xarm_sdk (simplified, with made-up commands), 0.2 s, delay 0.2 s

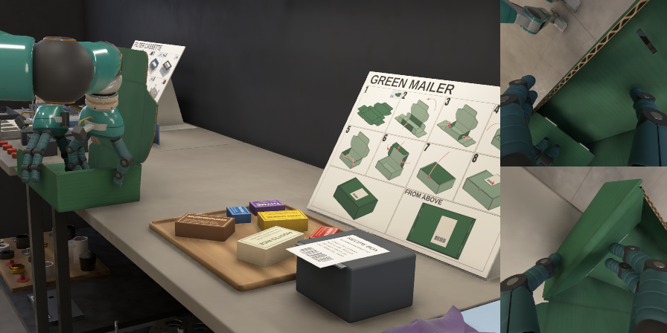R 510 -48 63, 4 26 -96, -62 77 18, 61, tips 0 -39 145, 12 42 146, -12 37 146. L 457 98 35, -10 -23 -97, 77 60 -22, 126, tips 0 74 145, 12 -72 146, -12 -73 147. Base. Camera 46 -1297 385, 53 81 -23, 84 -55 1
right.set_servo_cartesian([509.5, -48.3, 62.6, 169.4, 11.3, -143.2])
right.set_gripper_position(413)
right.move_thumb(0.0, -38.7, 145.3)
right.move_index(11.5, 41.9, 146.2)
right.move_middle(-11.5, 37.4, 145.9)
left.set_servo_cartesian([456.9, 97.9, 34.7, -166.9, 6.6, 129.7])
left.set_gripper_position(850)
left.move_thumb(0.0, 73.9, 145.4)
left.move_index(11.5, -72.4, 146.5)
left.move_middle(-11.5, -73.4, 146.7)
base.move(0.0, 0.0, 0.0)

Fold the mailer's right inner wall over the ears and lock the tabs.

right.set_servo_cartesian([509.1, -46.6, 58.7, 171.7, 5.6, -152.2])
right.set_gripper_position(344)
right.move_thumb(0.0, -33.6, 145.0)
right.move_index(11.5, 35.1, 146.6)
right.move_middle(-11.5, 34.4, 145.9)
left.set_servo_cartesian([451.7, 98.7, 24.5, -163.8, 5.5, 130.9])
left.set_gripper_position(767)
left.move_thumb(0.0, 59.8, 149.6)
left.move_index(11.5, -72.4, 146.3)
left.move_middle(-11.5, -68.3, 147.7)
